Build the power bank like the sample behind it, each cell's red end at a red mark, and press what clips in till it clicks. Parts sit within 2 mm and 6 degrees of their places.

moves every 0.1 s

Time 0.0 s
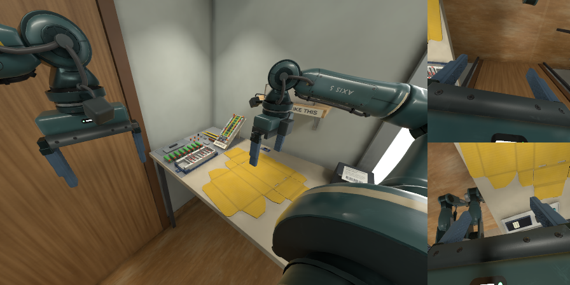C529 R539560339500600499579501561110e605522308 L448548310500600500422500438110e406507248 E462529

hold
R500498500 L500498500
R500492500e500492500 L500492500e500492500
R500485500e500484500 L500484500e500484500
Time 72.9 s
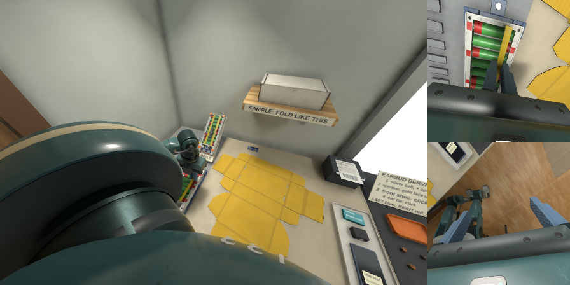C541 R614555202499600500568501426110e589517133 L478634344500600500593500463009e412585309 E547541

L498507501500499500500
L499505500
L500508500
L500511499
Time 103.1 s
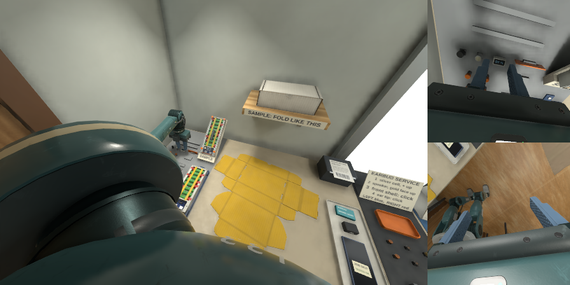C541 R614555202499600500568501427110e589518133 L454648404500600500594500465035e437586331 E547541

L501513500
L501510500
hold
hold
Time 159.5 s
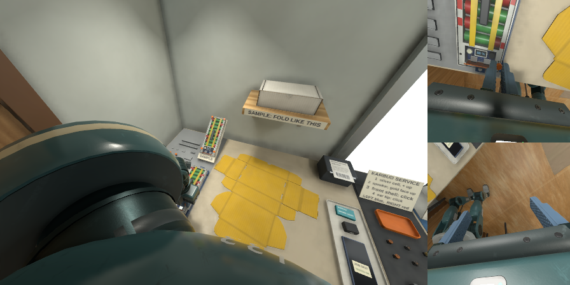C541 R614555202499600500568501426110e589518133 L472640317500600500594500465010e406589283 E547541

L500504501
L500506500
L500506500500499500500
L499506500
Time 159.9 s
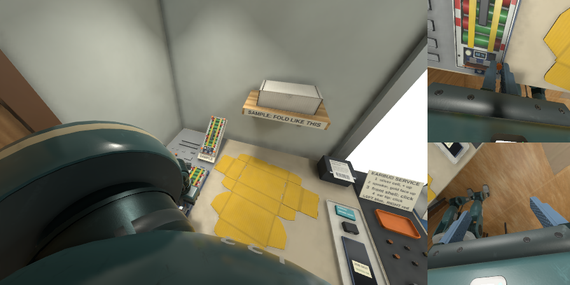C541 R614555202499600500568501426110e589518133 L472642317500600500594500465010e406589283 E547541

L500506500
L500504500
hold
hold
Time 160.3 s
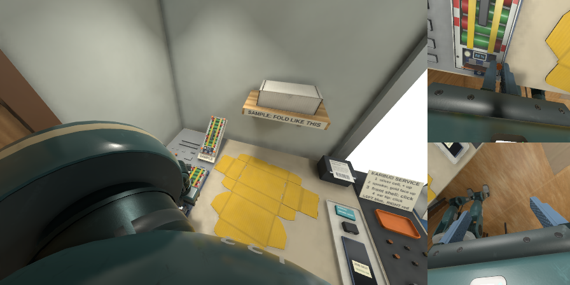C541 R614555202499600500568501426110e589518133 L472643317500600500594500466010e406589283 E547541

L500501500500500500510
L500501500500500500506
hold
hold
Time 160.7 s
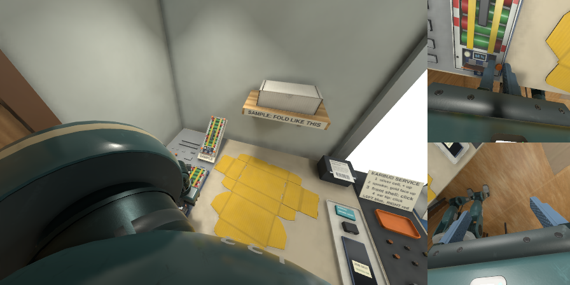C541 R614555202499600500568501427110e589518133 L472644317500600500594500466016e406589283 E547541

L500497500
L500494500
L497493501
L491496504
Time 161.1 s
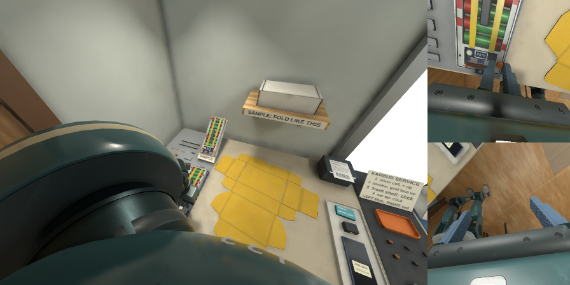C541 R614555202499600500568501427110e589518133 L471641318500600500594500466016e406589283 E547541

L490503504
L494511502
L499514500
L499516500
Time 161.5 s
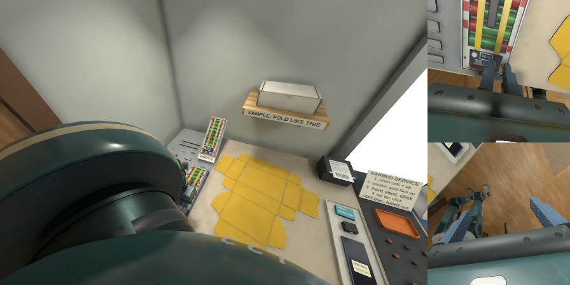C541 R614556202499600501568501426110e589518134 L470643319501600500594500465016e404587282 E547541

L498516500499500501500
hold
L498511500
L498502500
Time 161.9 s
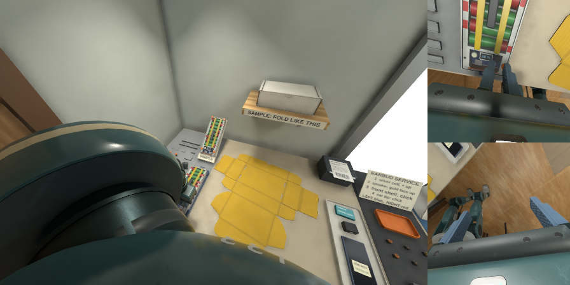C541 R614556202499600501568501427110e589518134 L469642319501600500594499465016e404587282 E547541

L499498500
L499497500
hold
hold
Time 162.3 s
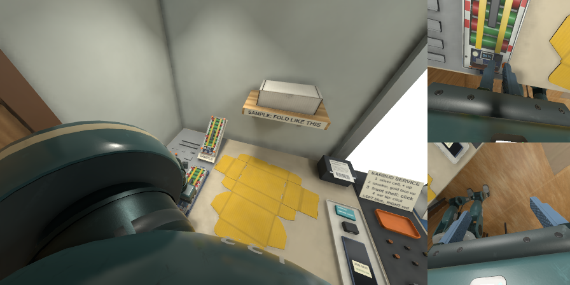C541 R614555202499600500568501427110e589518133 L469641318500600499594500465016e404587282 E547541

hold
L494498512
L488496524500500500505
L482497536
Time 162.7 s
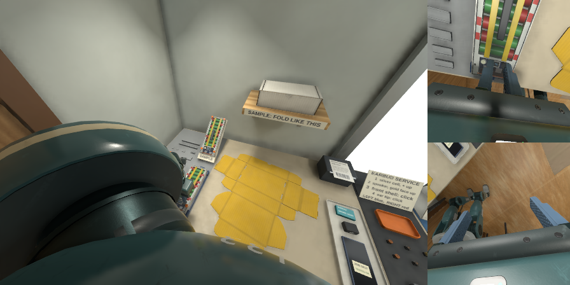C541 R614555202499600500568501426110e589518133 L466641325500600499594500465021e403586284 E547541

L478499543
L476500548
L476500548
L476500548
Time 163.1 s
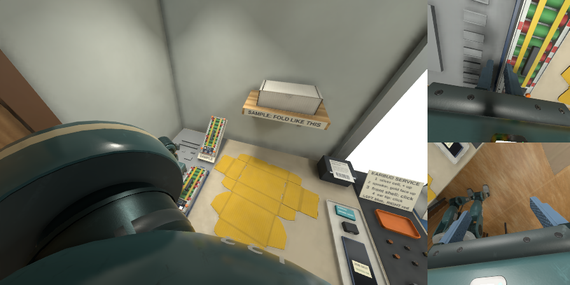C541 R614555202499600500568501427110e589518133 L456641344500600499594500465021e403583291 E547541

L476500548
L476499549
L475499548
L475499548
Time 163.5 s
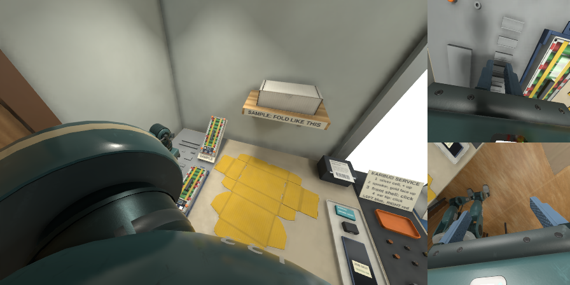C541 R614555202499600500568501427110e589518133 L445640365500600499594499465021e404580302 E547541

L475500548e509494526
L475503548
L476507546
L480510539
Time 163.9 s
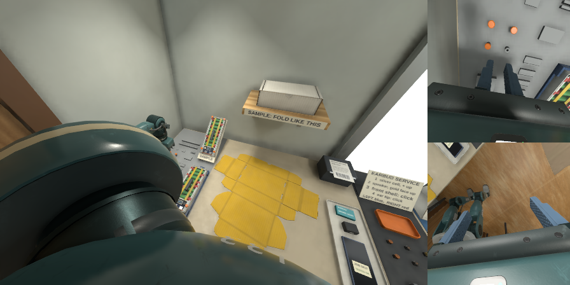C541 R614555202499600500568501427110e589518133 L435642384501600499594499465021e409577314 E547541

L485512529
L492509515
L497503505
hold
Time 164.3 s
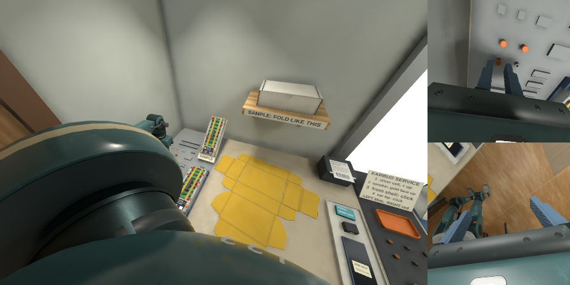C541 R614555202499600500568501427110e589518133 L432645390500600499594499465021e412576320 E547541

L500500500501500500500
hold
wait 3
L500501499
hold
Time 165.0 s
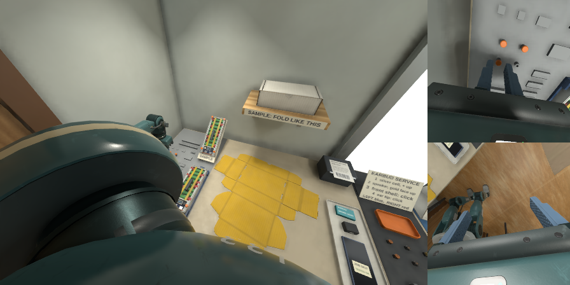C541 R614555202499600500568501427110e589518133 L432645390500600500594500465021e412576319 E547541

hold
hold
L500505500
L500510500
L500511500
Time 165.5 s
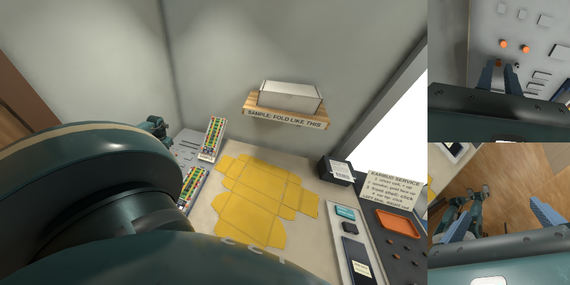C541 R614555202499600500568501426110e589518133 L432647390500600500594499465021e413577319 E547541

L500508500
L500505500
hold
L500500500
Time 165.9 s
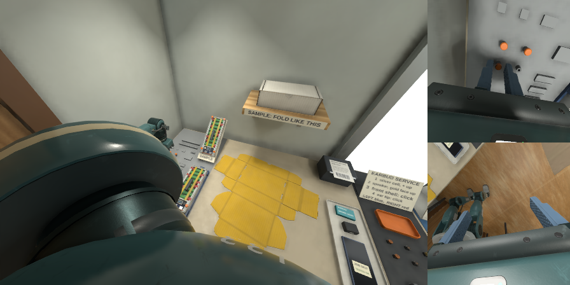C541 R614555202499600500568501427110e589518133 L432650390500600500594500465021e413578319 E547541

L500500500500500500485
hold
hold
hold
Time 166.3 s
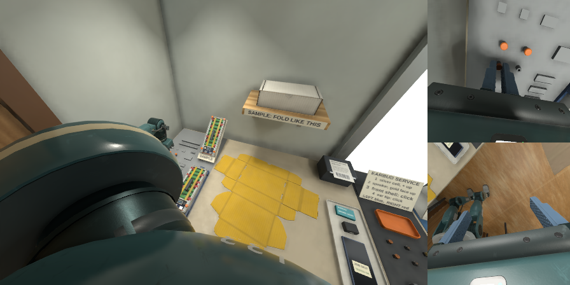C541 R614555202499600500568501427110e589518133 L432650390500600500594500465010e413578319 E547541

L500499500
L500494500
L501487498
L505479487e489496489
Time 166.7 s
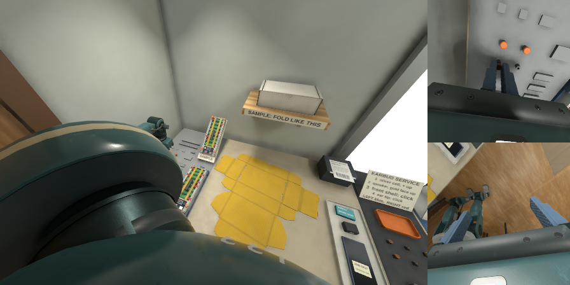C541 R614555202499600500568501427110e589518133 L433647389500600500594500465010e412577319 E547541

L509475473e484499480
L513478461499500500500
L516485454
L517493450
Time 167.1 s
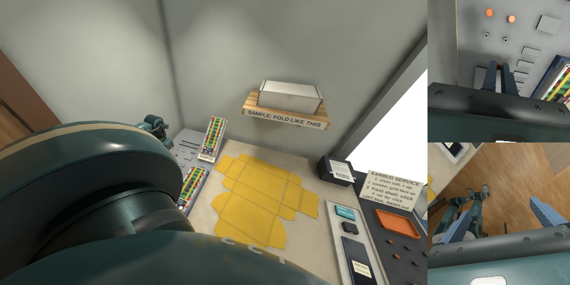C541 R614555202499600500568501427110e589518133 L437638375500600500594500465010e405577308 E547541

L517498449
L518501448
L518501448
L518501448
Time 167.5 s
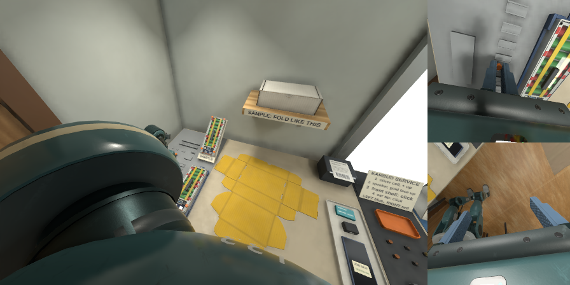C541 R614555202499600500568501426110e589518133 L445638354500600500594500465010e401580294 E547541

L517501448
L517501448
L517502450e499504468
L515505458
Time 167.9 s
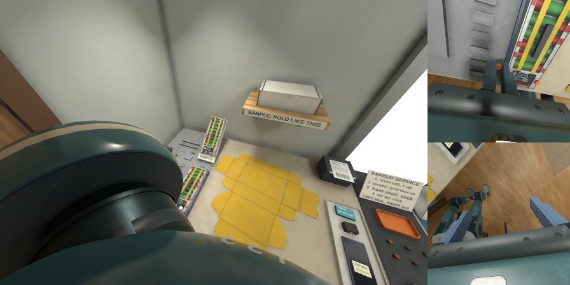C541 R614555202499600500568501427110e589518133 L452638332500600500594500465010e399581279 E547541

L511508469
L506506483
L502502494
hold
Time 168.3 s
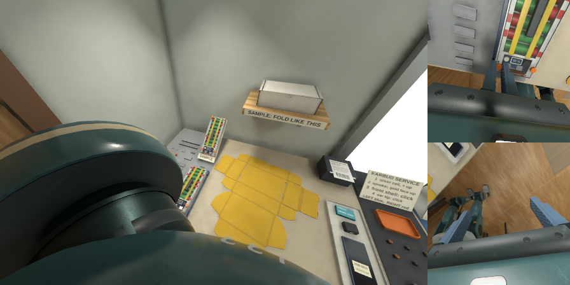C541 R614555202499600500568501426110e589518133 L455640324500600500594500465010e400581274 E547541

hold
hold
hold
L500500501
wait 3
L499502501
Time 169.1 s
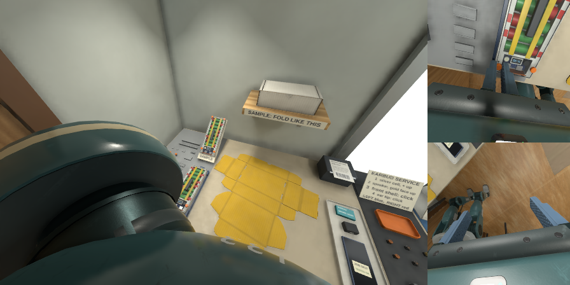C541 R614555202499600500568501427110e589518133 L455640324500600499594500465010e400581274 E547541

L499504501
L500506500
L500506500
L500506500
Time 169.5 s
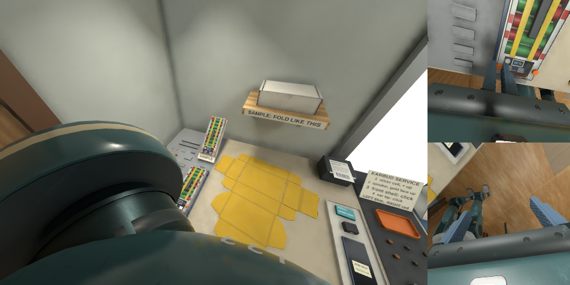C541 R614555202499600500568501427110e589518133 L455642324500600499594500465010e400582274 E547541

L500506500
L500504500
hold
hold
L500501500500500500510
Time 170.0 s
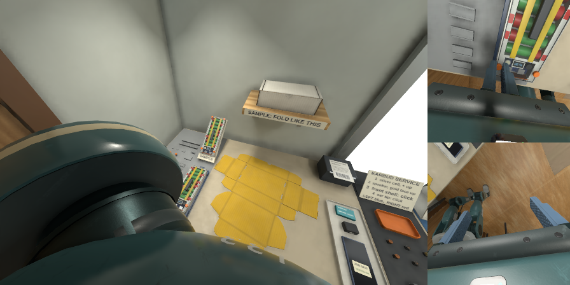C541 R614555202499600500568501427110e589518133 L455643324500600499594500465010e400582274 E547541

L500501500500500500506
hold
hold
L500497500
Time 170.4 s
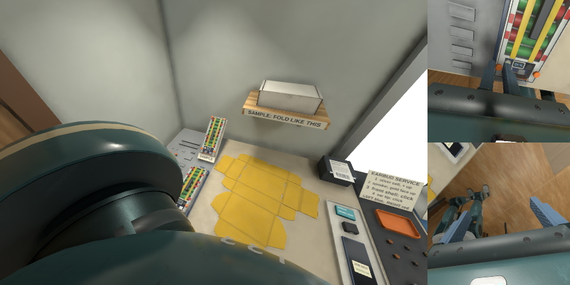C541 R614555202499600500568501427110e589518133 L455644324500600499594500465016e400582274 E547541

L500494500
L497493501
L491496503
L490503504
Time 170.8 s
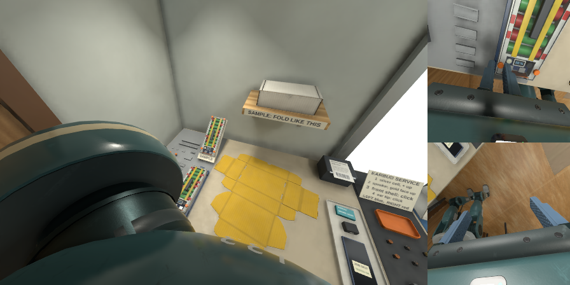C541 R614555202499600500568501427110e589518133 L453641325500600499594500465016e399581273 E547541

L494511502
L499514500
L499516500
L499516500
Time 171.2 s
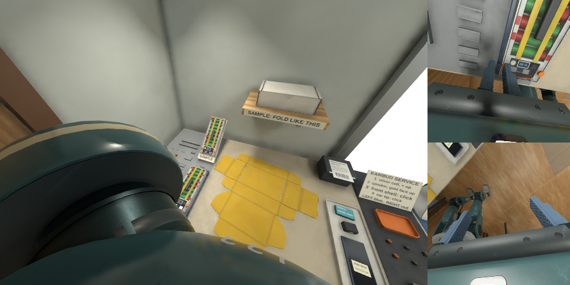C541 R614556202499600501568501426110e589518134 L452643326501600500594499465016e399581274 E547541

hold
L498511500
L498502500
L499498500
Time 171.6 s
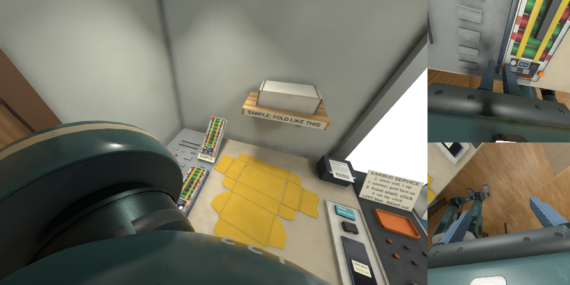C541 R614556202499600501568501427110e589518133 L452642325501600499594499465016e399580273 E547541

L499497500
hold
hold
hold
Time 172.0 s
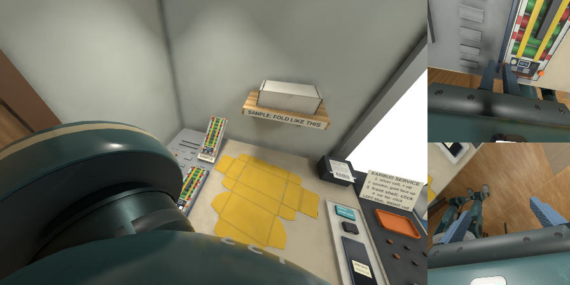C541 R614555202499600500568501426110e589518133 L452641325500600499594500465016e399580273 E547541

L499498513
L498496527500500500505
L496497542
L495499550
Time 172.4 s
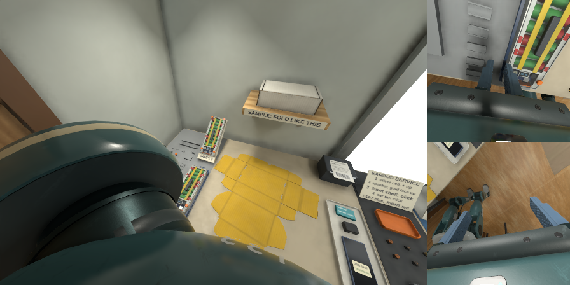C541 R614555202499600500568501426110e589518133 L451641335500600499594500465021e400581281 E547541

L495500554
L496500554
L496499555
L495499555
